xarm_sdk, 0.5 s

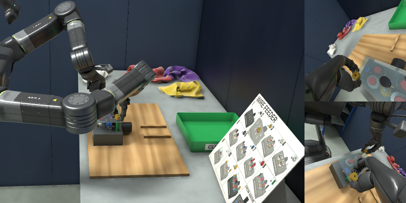R 514 -46 124, -1 1 -100, -49 87 1, 22, tips 15 28 125, 24 66 125, 6 65 126, -9 40 66, -21 39 59. L 445 115 124, 1 0 -100, -49 -87 0, 23, tips 15 -26 125, 24 -63 126, 7 -65 126, -10 -40 66, -21 -39 60. Base. Camera 340 -1445 762, 19 91 -38, 98 -18 8
right.set_servo_cartesian([513.9, -45.9, 124.2, 179.6, -0.1, -150.5])
right.set_gripper_position(198)
right.move_thumb(15.3, 28.0, 124.9)
right.move_index(24.0, 65.6, 125.3)
right.move_middle(6.2, 65.1, 125.8)
right.move_ring(-9.5, 40.2, 65.5)
right.move_little(-21.0, 38.7, 59.3)
left.set_servo_cartesian([444.8, 115.0, 123.5, -179.9, -0.5, -29.3])
left.set_gripper_position(200)
left.move_thumb(14.8, -26.4, 124.8)
left.move_index(24.0, -62.8, 126.1)
left.move_middle(6.8, -65.2, 125.9)
left.move_ring(-9.6, -39.9, 65.8)
left.move_little(-20.9, -38.9, 59.9)
base.move(0.0, 0.0, 0.0)

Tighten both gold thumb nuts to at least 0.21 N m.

right.set_servo_cartesian([513.7, -46.9, 123.6, 179.8, 0.0, -185.1])
right.set_gripper_position(47)
right.move_thumb(16.8, 46.8, 119.1)
right.move_index(23.0, 57.3, 123.1)
right.move_middle(6.2, 56.0, 121.8)
right.move_ring(-9.5, 40.2, 62.5)
right.move_little(-20.5, 38.7, 56.8)
left.set_servo_cartesian([444.4, 114.4, 122.7, -180.2, 0.0, -66.7])
left.set_gripper_position(43)
left.move_thumb(16.6, -47.5, 118.5)
left.move_index(22.0, -53.1, 122.5)
left.move_middle(6.0, -55.9, 122.3)
left.move_ring(-9.6, -40.2, 62.0)
left.move_little(-20.0, -39.0, 55.9)
base.move(0.0, 0.1, 0.0)
